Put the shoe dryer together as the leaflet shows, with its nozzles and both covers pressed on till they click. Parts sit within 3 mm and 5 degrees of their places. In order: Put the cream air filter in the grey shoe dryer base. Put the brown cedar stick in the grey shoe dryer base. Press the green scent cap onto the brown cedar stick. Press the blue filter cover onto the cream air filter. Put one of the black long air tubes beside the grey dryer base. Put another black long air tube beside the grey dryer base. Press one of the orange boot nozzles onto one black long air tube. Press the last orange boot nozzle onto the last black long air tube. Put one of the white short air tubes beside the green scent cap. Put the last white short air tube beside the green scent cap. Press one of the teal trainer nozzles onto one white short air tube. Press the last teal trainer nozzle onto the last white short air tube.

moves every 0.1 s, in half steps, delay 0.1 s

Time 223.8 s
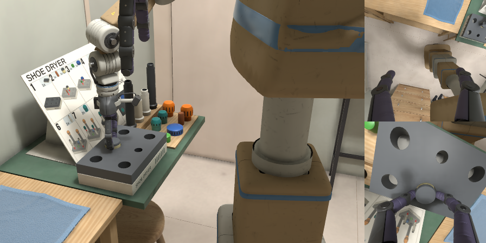C528 R451648504500600500500500400039t500473645i500528646e489540519 L486543385500600500506500600126t500575646i500426647e494470333

hold
hold
R504508501
R504500501
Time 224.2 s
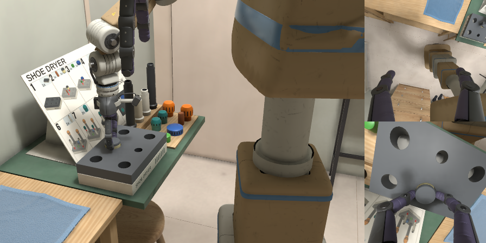C528 R451648504500600500500500400039t500473645i500528646e489541518 L486543385500600500506500600126t500575646i500426647e494470333

R504498501
hold
hold
hold
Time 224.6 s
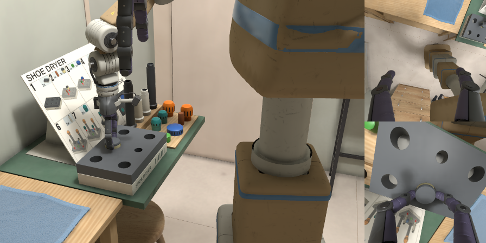C528 R451648504500600500500500400039t500473645i500528646e489540519 L485543385500600500506500600126t500575646i500426647e494470333

Rt500525491i500464485
Rt500509498i500487497
Rt500499500i500501500
Rt500497500i500503500
Rt500495500i500504500
Rt500492500i500507500
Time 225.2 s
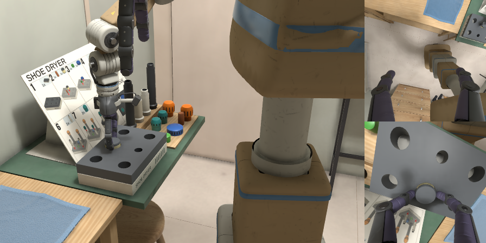C528 R451648505500600500500500400045t500469645i500531646e489540519 L485543385500600500506500600126t500575646i500426647e494470333

Rt500491501i500508501
Rt500492501i500508501
Rt500494501i500507501
hold
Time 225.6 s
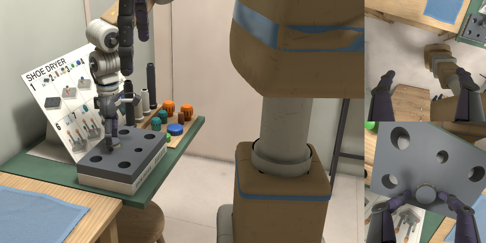C528 R451648505500600500500500400060t500460646i500537646e489540519 L485543385500600500506500600126t500575646i500426647e494470333

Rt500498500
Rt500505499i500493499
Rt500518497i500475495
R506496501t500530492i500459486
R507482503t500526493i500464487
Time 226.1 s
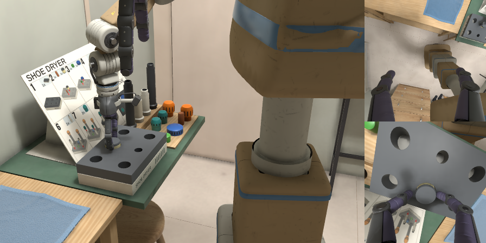C528 R451648504500600500500500400040t500471645i500527645e489540520 L485543385500600500506500600126t500575646i500426647e494470333

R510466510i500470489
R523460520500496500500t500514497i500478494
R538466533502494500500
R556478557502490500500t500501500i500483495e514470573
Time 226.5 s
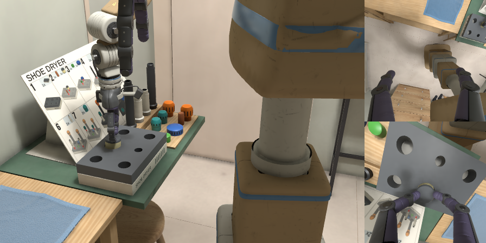C528 R455642508500600500503500400011t500485642i500512641e490535530 L485543385500600500506500600126t500575646i500426647e494470333

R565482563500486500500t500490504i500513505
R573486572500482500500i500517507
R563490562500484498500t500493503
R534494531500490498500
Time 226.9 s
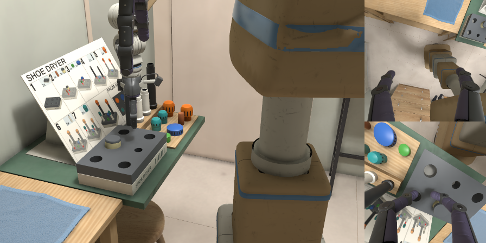C528 R469639521500600500514500401031t500475645i500523646e497529547 L486543386500600500506500600126t500575646i500426647e494470333

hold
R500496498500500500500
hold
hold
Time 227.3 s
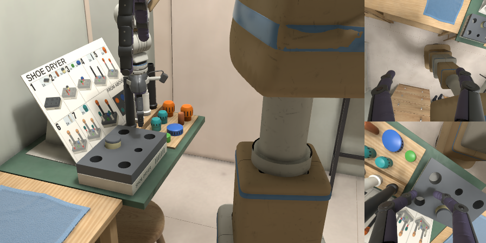C528 R469639522500600500515500401033t500475646i500524647e497529548 L485543386500600500506500600126t500575646i500426647e494470333

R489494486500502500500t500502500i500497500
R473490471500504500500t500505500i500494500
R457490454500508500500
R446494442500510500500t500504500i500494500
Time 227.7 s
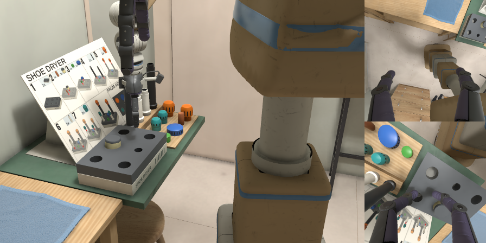C528 R464638517500600500512500401025t500479646i500520647e494529542 L485543386500600500506500600126t500575646i500426647e494470333

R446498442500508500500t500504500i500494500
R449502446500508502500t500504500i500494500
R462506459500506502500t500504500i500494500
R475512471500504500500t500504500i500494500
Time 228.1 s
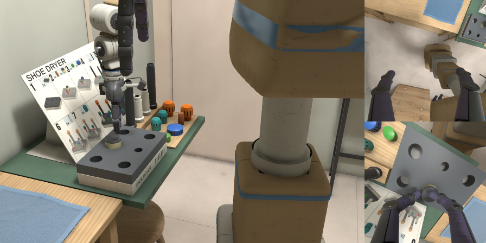C528 R453639506500600500506500400014t500483646i500513647e489533528 L485543385500600500506500600126t500575646i500426647e494470333

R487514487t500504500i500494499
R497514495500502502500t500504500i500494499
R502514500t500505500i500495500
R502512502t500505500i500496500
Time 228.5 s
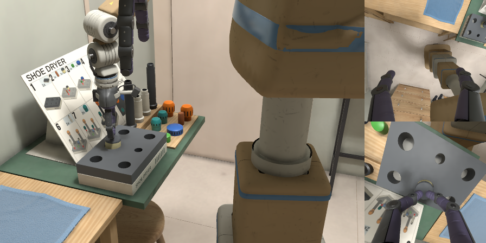C528 R451642504500600500505500400001t500488646i500506646e488536523 L485543385500600500506500600126t500575646i500426647e494470333

R503516503t500505500
R504518501t500505500
R504520501t500508496i500490495
R504522501t500524485i500464475
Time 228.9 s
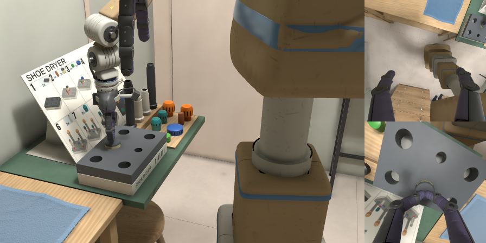C528 R451644504500600500505500400000t500493645i500505646e489537521 L486543385500600500506500600126t500575646i500426647e494470333

R506522501t500536471i500450451
R506518501t500539467i500448443
R506510501i500449444
R506500501i500449445
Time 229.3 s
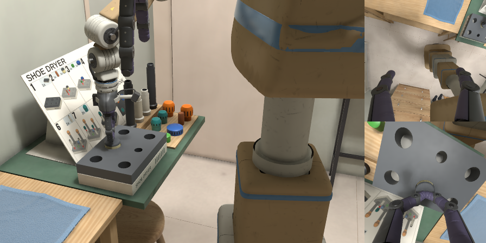C528 R451645504500600500505500400000t500495643i500504644e489538520 L485543385500600500506500600126t500575646i500426647e494470333

R506498501
Rt500498503i500500502
hold
Rt500500502
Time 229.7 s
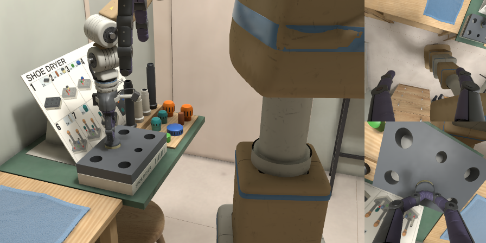C528 R451644504500600500505500400000t500493645i500505646e488537521 L485543385500600500506500600126t500575646i500426647e494470333

R507500505t500493501i500509501
R510488508500498500500t500482500i500519500
R513474513t500482500i500519500
R520468526500496500500
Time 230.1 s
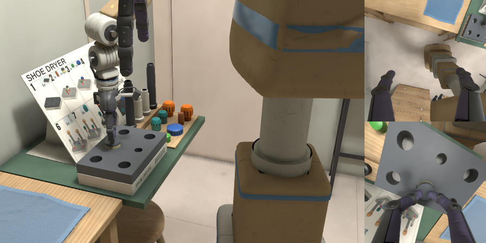C528 R452642505499600500506500400024t500479646i500519647e489535525 L485543385500600500506500600126t500575646i500426647e494470333

R533476540500494498500t500496500i500505500
R547482555500490500500e517474568
R559486571500486500500
R567490579500484500500
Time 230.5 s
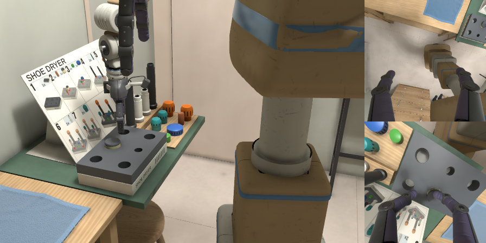C528 R460638516499600500513501401034t500475646i500525646e492530540 L485543385500600500506500600126t500575646i500426647e494470333

R569494581500482498500
R570496585500480498500
R568498585500478500500
R568502583500478500500e562494566
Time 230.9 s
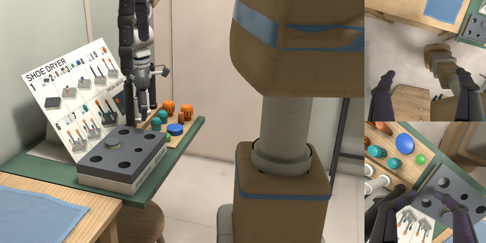C528 R475638534500600500527500404034t500475646i500525646e503526557 L485543386500600500506500600126t500575646i500426647e494470333

R567504581500478500500e564496559
R570506583500478500500e572500556
R564506578500480500500
R562510574500484500500
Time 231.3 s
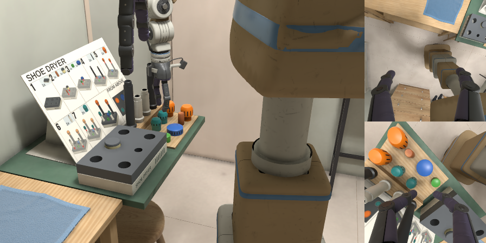C528 R488639551500600500542500409034t500475646i500525646e518525568 L485543386500600500506500600126t500575646i500426647e494470333

R553512564500488500500
R547514555500490500500e543508519
R539516545500492500500
R528520533502494500500
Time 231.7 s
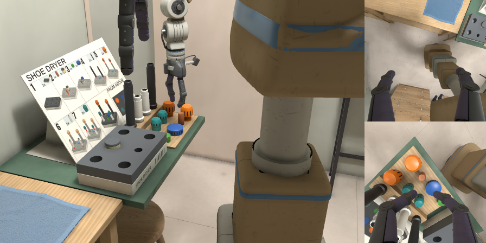C528 R498643563500600499549500413034t500475646i500525646e527526573 L485543386500600500506500600126t500575646i500426647e494470333

R518522518
R510522506
R504518501
R502512498
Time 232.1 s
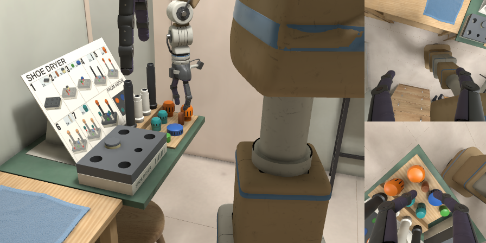C528 R500648566500600500550500413034t500475646i500525646e527529572 L485543386500600500506500600126t500575646i500426647e494470333

R502506498
hold
R502498498
R502498498
hold
R502498498
